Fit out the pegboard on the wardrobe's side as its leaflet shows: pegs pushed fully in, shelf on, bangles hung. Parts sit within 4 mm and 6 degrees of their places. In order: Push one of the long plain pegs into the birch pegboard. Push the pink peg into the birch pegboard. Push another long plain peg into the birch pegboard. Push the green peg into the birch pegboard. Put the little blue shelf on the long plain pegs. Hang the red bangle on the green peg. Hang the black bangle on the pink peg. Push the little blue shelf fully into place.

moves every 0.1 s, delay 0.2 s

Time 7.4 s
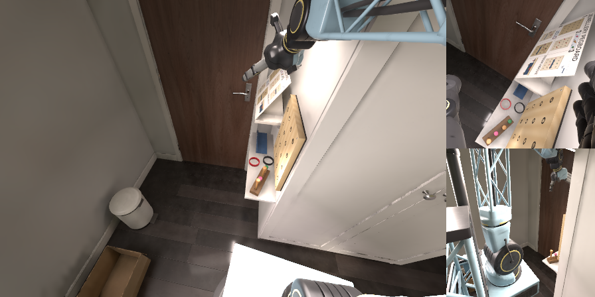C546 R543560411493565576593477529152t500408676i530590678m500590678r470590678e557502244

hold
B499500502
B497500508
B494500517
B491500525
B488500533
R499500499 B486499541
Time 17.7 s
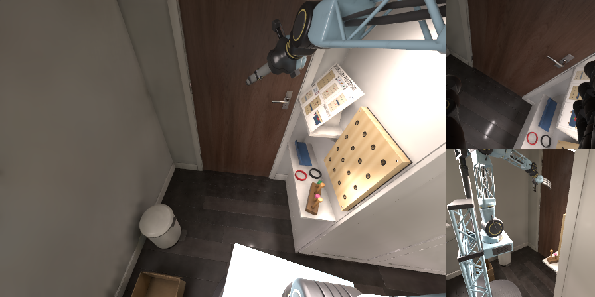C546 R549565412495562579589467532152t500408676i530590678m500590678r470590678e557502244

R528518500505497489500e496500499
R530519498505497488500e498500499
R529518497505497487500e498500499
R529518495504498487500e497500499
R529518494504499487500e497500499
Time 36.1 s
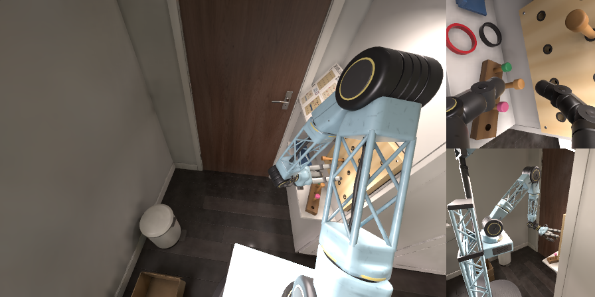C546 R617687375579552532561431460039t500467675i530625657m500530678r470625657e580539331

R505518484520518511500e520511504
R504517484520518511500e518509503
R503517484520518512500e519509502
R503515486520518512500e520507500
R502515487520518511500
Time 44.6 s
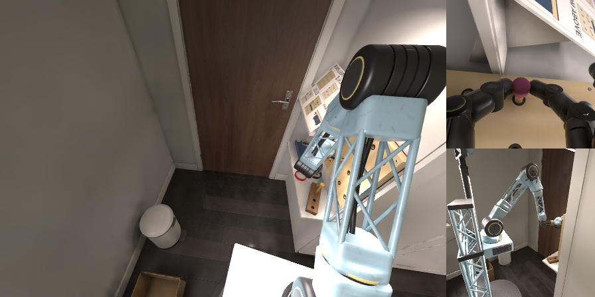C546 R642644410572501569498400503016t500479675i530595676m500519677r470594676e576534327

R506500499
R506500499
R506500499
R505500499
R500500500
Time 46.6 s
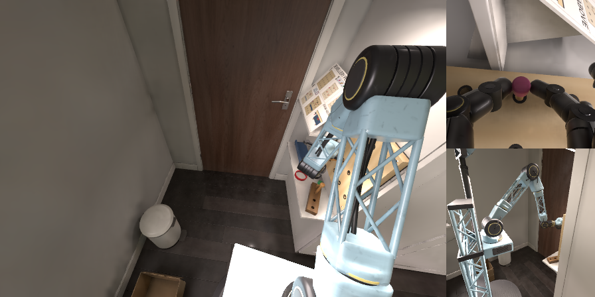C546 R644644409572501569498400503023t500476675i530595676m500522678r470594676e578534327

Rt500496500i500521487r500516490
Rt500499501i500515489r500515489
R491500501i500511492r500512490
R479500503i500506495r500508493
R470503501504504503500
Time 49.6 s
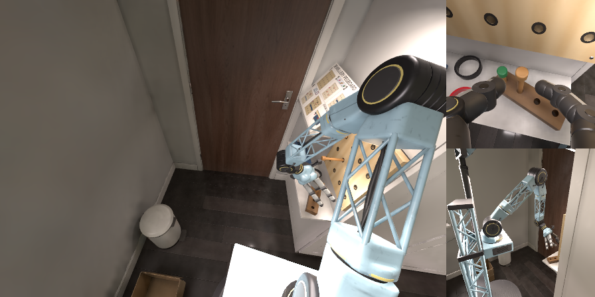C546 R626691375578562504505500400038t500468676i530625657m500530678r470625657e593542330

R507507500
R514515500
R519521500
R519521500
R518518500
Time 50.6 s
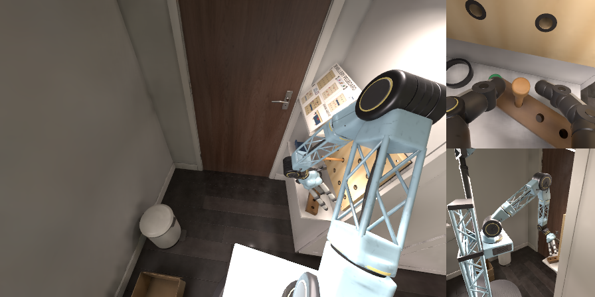C546 R636703375578562504505500400038t500468676i530625657m500530678r470625657e599551335

Rt500502500m500498500
Rt500506500m500495500
hold
Rt500506500m500495500
Rt500506500m500495500
Rt500505500m500495500
Rt500505500m500495500
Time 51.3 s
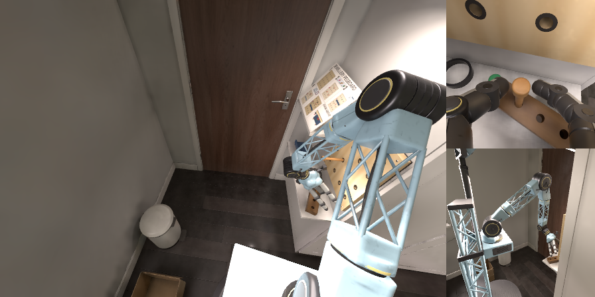C546 R636703375578562504505500400027t500474676i530625657m500524678r470625657e600551335

Rt500502500m500499500
Rt500510496i500498501m500485494r500498502
Rt500519491i500495504m500471486r500495505
R500498500t500527487i500493506m500460479r500492507
R500489500i500492506m500462480r500492507
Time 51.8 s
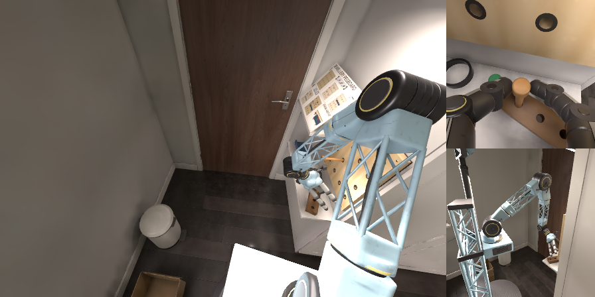C546 R636702375578562504505500400017t500480675i530621660m500520677r470622660e600551335

R500477500i500492506r500492506
R499468499499499500500i500492506m500462480r500491506
R497467498496497500500i500492505r500493505
R491476497489491500500i500492505r500492505
R486486496483484499500i500492505r500492505
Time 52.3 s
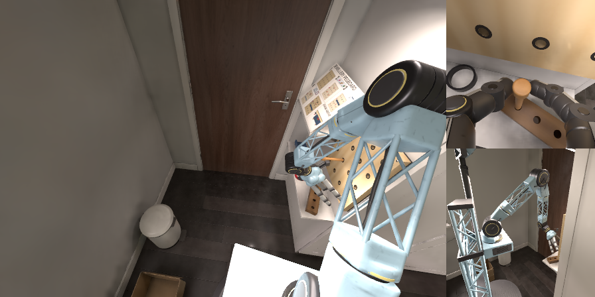C546 R636691375578562505508498400016t500480675i530611668m500519677r470610668e596541328

R484492495479480498500i500492505r500495503e492491494
R485492493478478498500i500492504r500495502e493491494
R486491493478479498500e491490493
R486491493478479498500r500496502
R486491493478479498500i500496501r500495502
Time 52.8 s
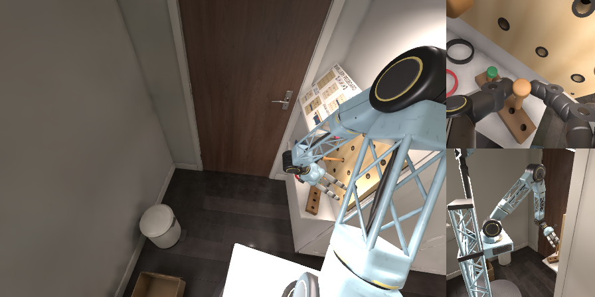C546 R627685372578562510543459420016t500480675i530598675m500519677r470600674e592535323

R487490492478479498500i500497501r500494503
R488490492478479498500
R489490492478479499500
R489490491478480499500
R490489491478480498500
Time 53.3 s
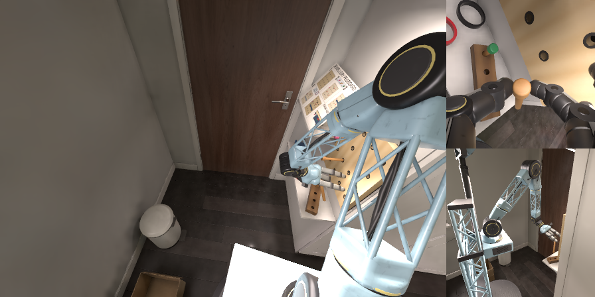C546 R621679367575564514564432464016t500480675i530595676m500519677r470595677e586529317

R490489491478479498500
R492489490478479499500
R494489490478479499500
R494490491478479499500
R494490492478479498500
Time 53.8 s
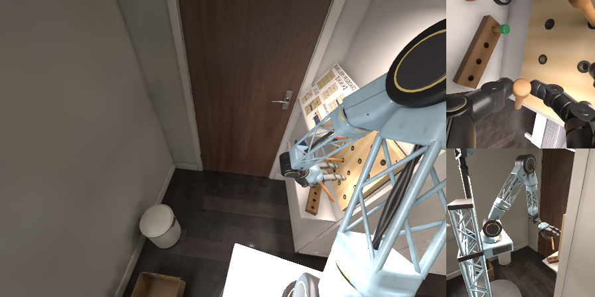C546 R617674363572567516566426514016t500480675i530595676m500519677r470594677e582522308

R496490491478479498500
R497490491478479499500
R498490492478479499500
R499491492478479498500
R501492492478479498500
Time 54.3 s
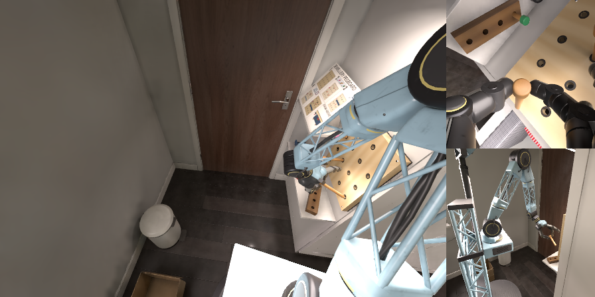C546 R614669358568571516547440565016t500480675i530595676m500519677r470594677e579516298

R502491492478480498500
R502492492479481499500
R502494494483484499500
R503496496488488499500
R502498498493494499500
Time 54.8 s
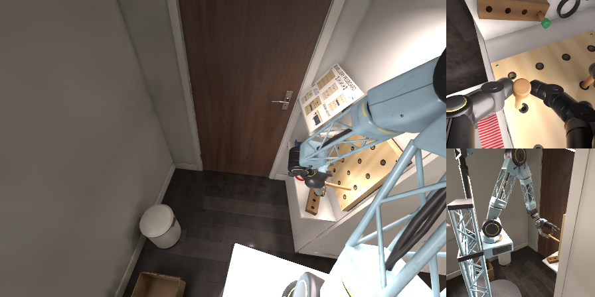C546 R615665354566574513516469594016t500480675i530595676m500519677r470594677e577512290

R500499499497498500500
hold
hold
R501500500
R502501500
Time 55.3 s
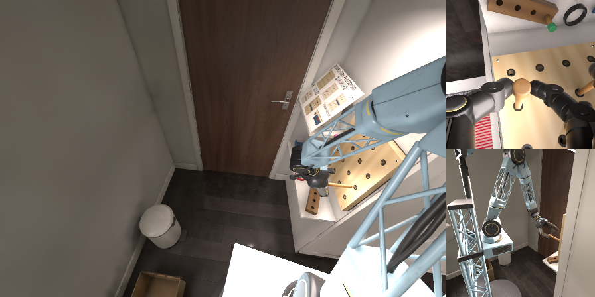C546 R615665354565575512511475596016t500480675i530595676m500519677r470594677e577512289

R502502499500499499500
R503502499
R503502500
R504501500500499500500
R505501499
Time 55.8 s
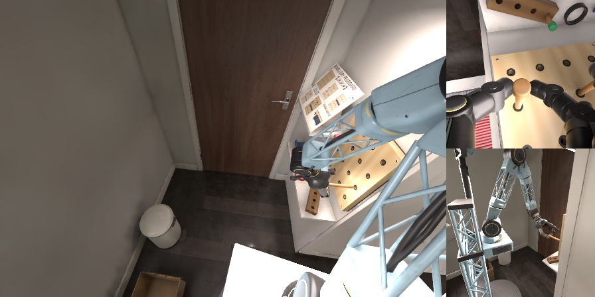C546 R617666354566574513510475596016t500480675i530595676m500519677r470594677e578512290

R506500498
R506500499
R506499499
R506500499
R506500499
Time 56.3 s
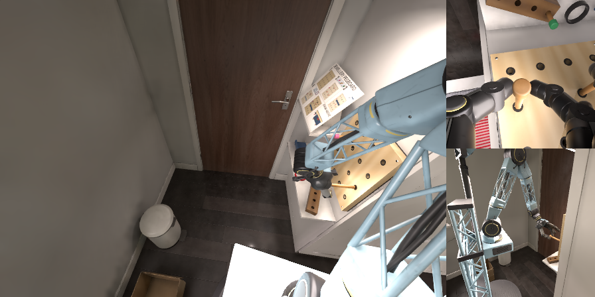C546 R620666353566574513509475596016t500480675i530595676m500519677r470594677e579512290

R506500499
R506499499
R506500499
R506500500
R506500500
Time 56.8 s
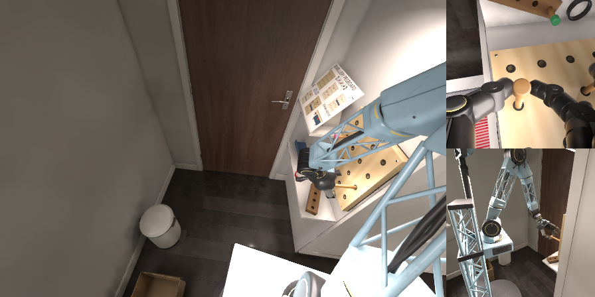C546 R623666353566574513509475596016t500480675i530595676m500519677r470594677e580512289

R505499499
R505500498
R506500499
R506500499
R504500499
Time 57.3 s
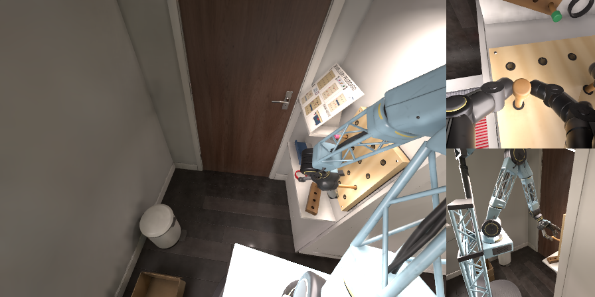C546 R626666352566574513509475596016t500480675i530595676m500520677r470594677e581512289

R500500500
hold
hold
hold
hold
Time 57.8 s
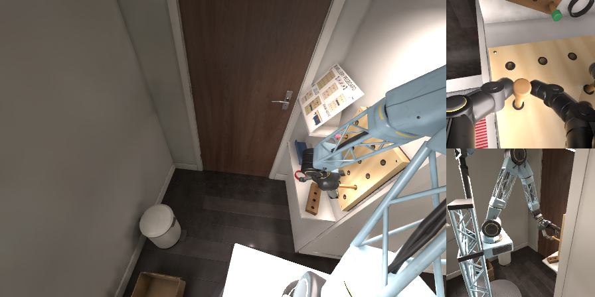C546 R626666352566574513509475596016t500480675i530595676m500520677r470594677e581512289

hold
Rt500513495m500479492
R501500499t500501500m500499500
Rt500499500m500501500
hold
Rt500499499
Rt500499500m500500499
Rt500495500i500502499m500504500r500502499
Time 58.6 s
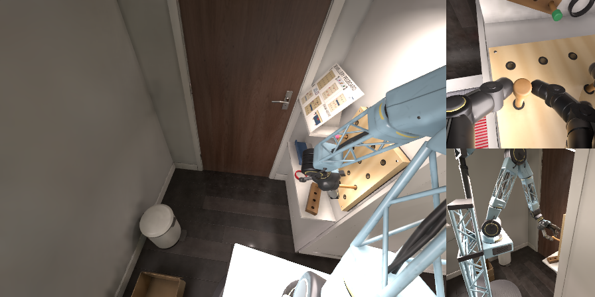C546 R626666352566574513509475596021t500478675i530595676m500522678r470594677e581512289

Rt500490500i500515492m500508500r500516491
Rt500490501i500520489m500508501r500517491
Rt500494501i500517490m500504501r500516490
R498500501i500514490r500516489
R488500502i500511491r500513490
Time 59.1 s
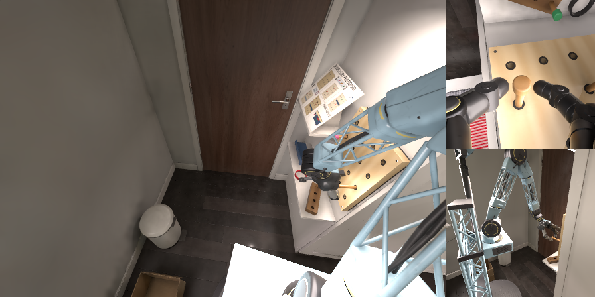C546 R626666352566574513509475596036t500470675i530610668m500529678r470609669e581512289

R476500504502501500500i500509493r500510492
R469503506507505500500
R469507509513510500500i500503498r500504497
R476510511518513500500
R482512512521515501500r500501499
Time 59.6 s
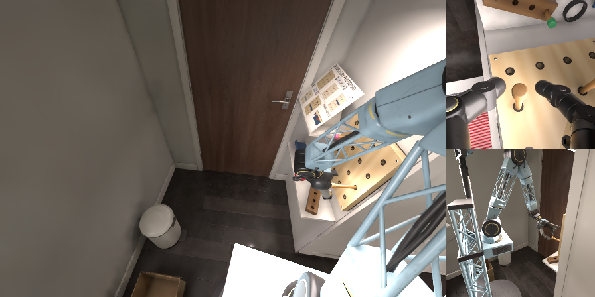C546 R615667355567573516516465592038t500468676i530624657m500530678r470623658e578513293

R486513511523516501500r500501499
R487513512523516500500
R487514513523516500500
R488515513524517500500
R490516513524517500500
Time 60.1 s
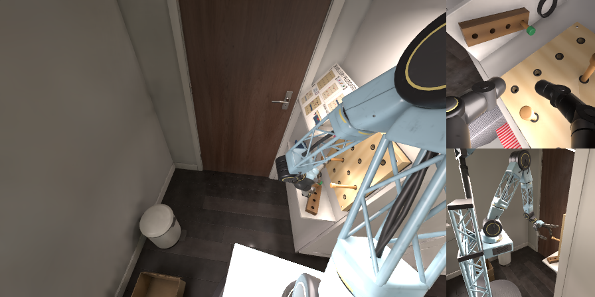C546 R606674361572566524540433563038t500468676i530625657m500530678r470625657e577520307

R491516514524517500500
R493516515525517500500e500528537
R494517515525517500500e500530536
R495518515524517500500e498531535
R496517515524517500500
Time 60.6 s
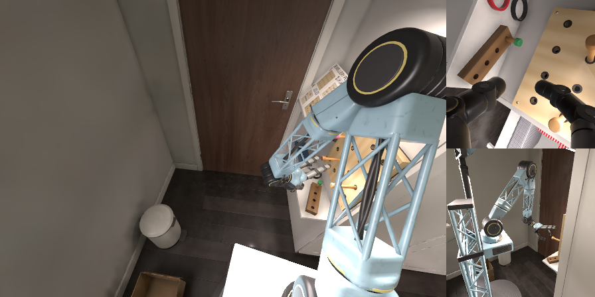C546 R602682369579555527554417513038t500468676i530625657m500530678r470625657e576534327

R498517515524517500500
R501518514524517500500
R504518514525517500500
R506517514525517500500
R510516513524517500500
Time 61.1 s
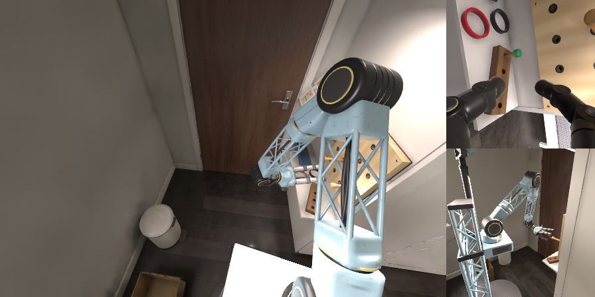C546 R601690376586546522551422464038t500468676i530625657m500530678r470625657e574550342

R514516512524517500500
R518515511524517500500
R521515510524516500500
R525514509524516500500e516521510
R528514509524517500500
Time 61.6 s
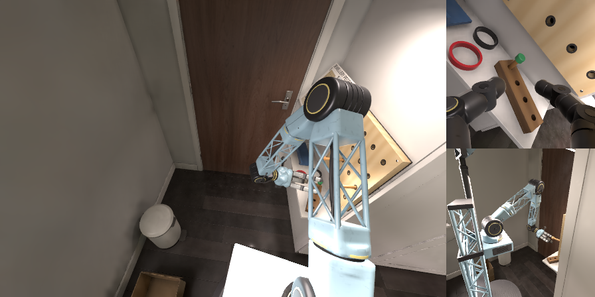C546 R608698382592538512532449420038t500468676i530625657m500530678r470625657e576563351

R531513508524517501500
R532512507523516501500
R530509505520513500500
R525508504515510500500
R515504502509506500500
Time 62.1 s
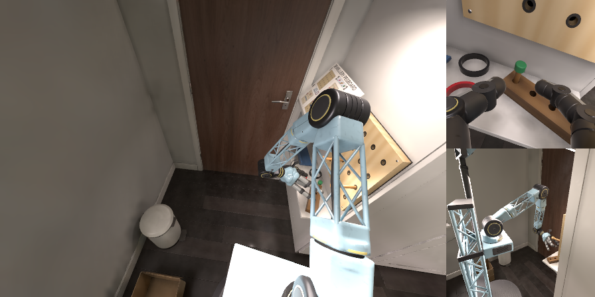C546 R626706386593536499502492400038t500468676i530625657m500530678r470625657e586572354

hold
hold
hold
R508505500
R516511499
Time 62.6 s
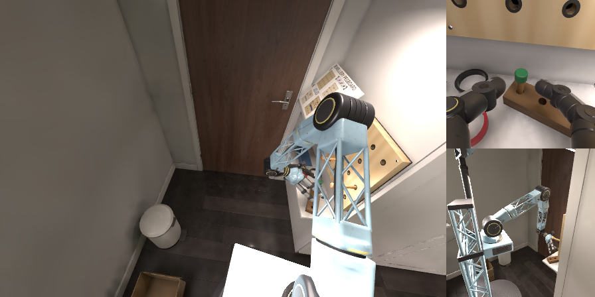C546 R629707387593537497496500400038t500468676i530625657m500530678r470625657e589573354

R522515498
R522515498
R521512498
R517510499
R510506499
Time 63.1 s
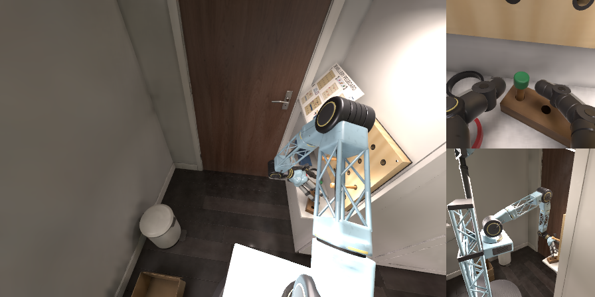C546 R640713386593537497496500400038t500468676i530625657m500530678r470625657e593579355

hold
hold
hold
Rt500502500m500498500
Rt500505500m500494500
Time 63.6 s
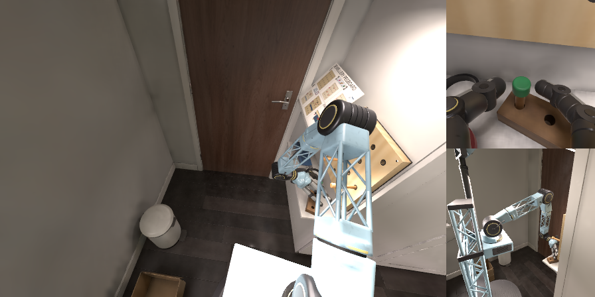C546 R642715386593537497497500400038t500468676i530625657m500530678r470625657e595580355

Rt500505500
Rt500505500m500494500
Rt500505500m500494500
Rt500505500m500494500
Rt500505500m500494500
Rt500501500m500498500
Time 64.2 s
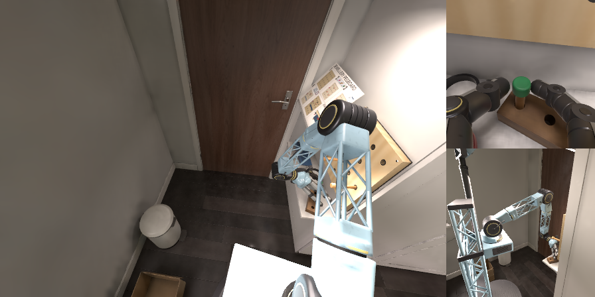C546 R642715386593537497497500400023t500475676i530625657m500521678r470625657e595580355

Rt500510496i500498502m500484493r500497503
Rt500519492i500495505m500469485r500493506
R500498500t500527487i500491508m500460477r500493506
R500488500i500491507m500462479r500492506
R500477500t500526488i500492506m500461479r500492506
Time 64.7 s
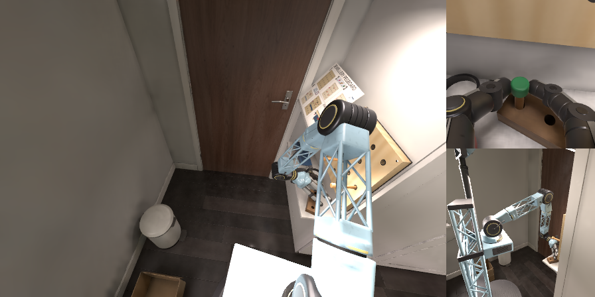C546 R642715386593537497497500400016t500478675i530620661m500518677r470619661e595579355

R498469499i500492506r500492506
R494465499i500492505r500492505e499470485
R478465501i500492505r500492505
R461466501i500495503r500492505
R451465503498499499500i500494503r500492505
